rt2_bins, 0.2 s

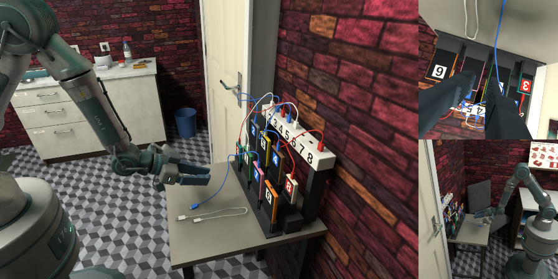R 648 -13 869, 90 0 -43, 1 100 1, 23. Base. Camera 559 -602 1360, 15 84 -52, 97 -22 -6

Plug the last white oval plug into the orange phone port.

0 125 125 125 109 143 136 162 128 128 128
